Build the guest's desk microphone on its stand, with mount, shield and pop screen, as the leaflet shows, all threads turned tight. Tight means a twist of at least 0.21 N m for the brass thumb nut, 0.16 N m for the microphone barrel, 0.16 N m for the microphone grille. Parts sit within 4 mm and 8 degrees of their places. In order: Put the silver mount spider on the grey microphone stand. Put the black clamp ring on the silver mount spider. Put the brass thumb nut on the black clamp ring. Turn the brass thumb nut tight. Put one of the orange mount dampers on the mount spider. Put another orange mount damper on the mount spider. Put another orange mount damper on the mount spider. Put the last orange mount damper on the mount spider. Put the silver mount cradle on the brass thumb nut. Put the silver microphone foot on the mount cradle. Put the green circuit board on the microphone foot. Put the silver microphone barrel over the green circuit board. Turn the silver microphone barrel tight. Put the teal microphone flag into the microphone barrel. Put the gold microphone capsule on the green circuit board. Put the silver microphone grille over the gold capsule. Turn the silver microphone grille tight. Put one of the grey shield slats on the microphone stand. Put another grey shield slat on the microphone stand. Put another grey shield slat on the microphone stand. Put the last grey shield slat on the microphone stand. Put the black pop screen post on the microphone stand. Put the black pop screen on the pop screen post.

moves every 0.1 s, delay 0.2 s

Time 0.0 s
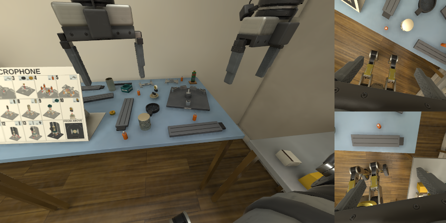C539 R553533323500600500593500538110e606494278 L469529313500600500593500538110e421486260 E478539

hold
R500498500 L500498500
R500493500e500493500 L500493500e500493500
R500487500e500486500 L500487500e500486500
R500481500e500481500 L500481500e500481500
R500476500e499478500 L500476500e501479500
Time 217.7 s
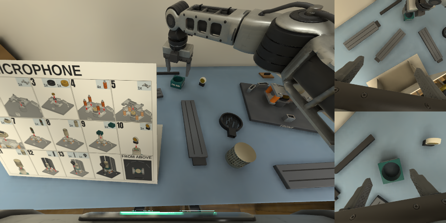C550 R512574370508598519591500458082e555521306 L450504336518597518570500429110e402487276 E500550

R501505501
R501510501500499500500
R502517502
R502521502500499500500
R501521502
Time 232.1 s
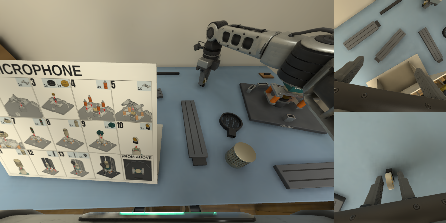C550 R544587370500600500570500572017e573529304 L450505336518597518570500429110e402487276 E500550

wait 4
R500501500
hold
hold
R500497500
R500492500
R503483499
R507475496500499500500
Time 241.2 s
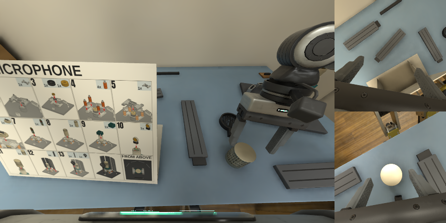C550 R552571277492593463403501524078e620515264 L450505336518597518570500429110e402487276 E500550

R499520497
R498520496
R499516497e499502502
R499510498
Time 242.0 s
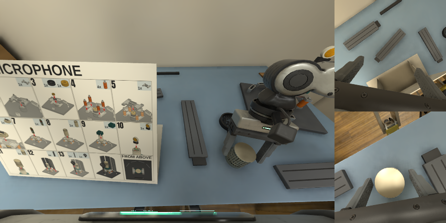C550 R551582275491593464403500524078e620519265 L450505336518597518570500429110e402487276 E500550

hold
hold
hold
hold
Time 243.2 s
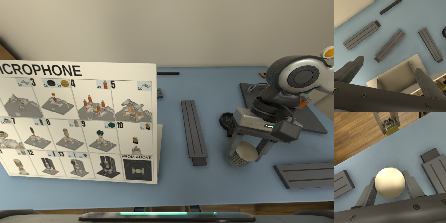C550 R551579275491593464403500525053e621518264 L450505336518597518570500429110e402487276 E500550

R520466518503516497500
R526464522503520496500
R528463525504523496500
R529463527504525496500
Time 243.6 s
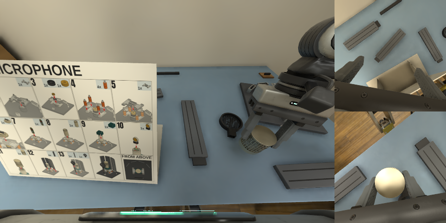C550 R558566281487595470409501542053e623517258 L450505336518597518570500429110e402487276 E500550

R529462527503526497500e502494489
R527462529503529498500
R526461530504532498500
R525461531504534499500
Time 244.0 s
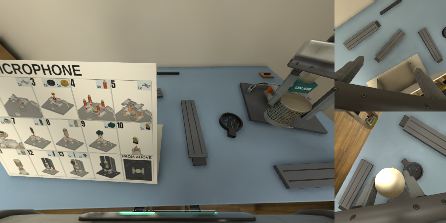C550 R570549293482596481432502573053e625516251 L450504336518597518570500429110e402487276 E500550

R524461531503535501500
R526465531502534502500
R530470531502531503500e496487503
R536476532502528504500
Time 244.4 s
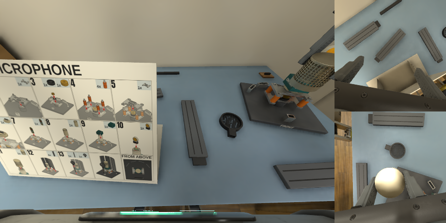C550 R581531306475597496477498597053e624512251 L450504336518597519570500429110e402487276 E500550

R540481532501525504500
R542486531500522504500
R542487531500521504500
R540489529501520504500
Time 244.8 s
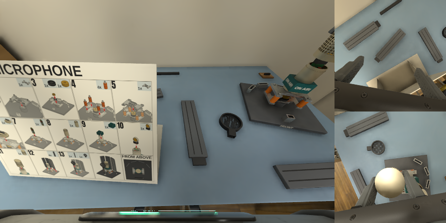C550 R597522320470595509518497598053e622508254 L450505336518597519570500429110e402487276 E500550

R535492526501517504500
R524498518500511503500
R514504510500506501500
R506506505500503500500
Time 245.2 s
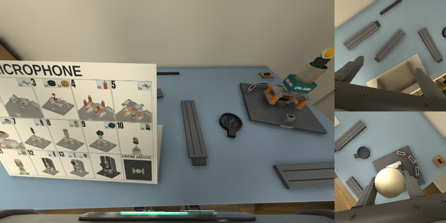C550 R614517331467593517545500589053e618504261 L450505336518597519570500429110e402487276 E500550

R502505502
hold
R499501500
hold
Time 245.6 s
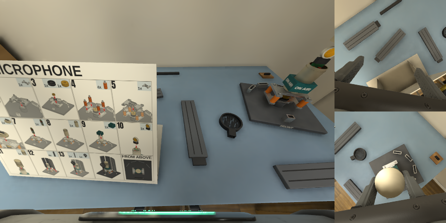C550 R616519333467593518548500587053e617504263 L450505336518597518570500429110e402487276 E500550

hold
R500502500e500498497
R500505500
R500510500
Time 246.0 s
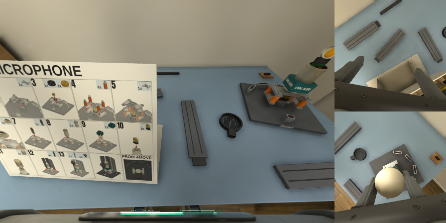C550 R616519333467593518548500588053e617504262 L450505336518597518570500429110e402487276 E500550

R501517500
R501521500
R500522500
R500519499
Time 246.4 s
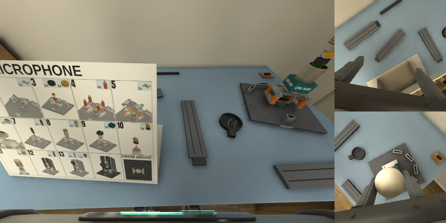C550 R616525333467593518548500588053e619506260 L450505336518597518570500429110e402487276 E500550

R500515499
R500509500
R500505500
hold
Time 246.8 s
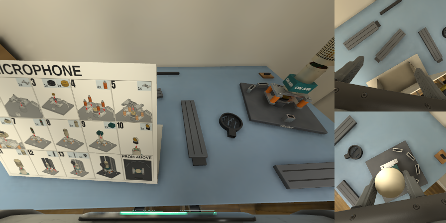C550 R616533333467593518548500588053e622510258 L450505336518597518570500429110e402487276 E500550

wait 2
R500500500
R500502500
R500503500
R500504500
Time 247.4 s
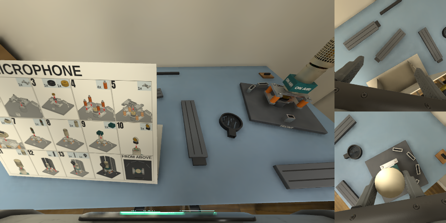C550 R616534333467593518548500588053e622511258 L450505336518597518570500429110e402487276 E500550

R500504500
R501504500
R501504500
R500504500
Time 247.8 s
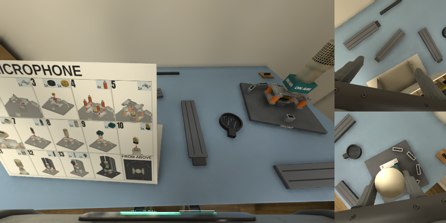C550 R616535333467593518548500588053e622512257 L450505336518597518570500429110e402487276 E500550

hold
R500502500
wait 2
R500500500
hold
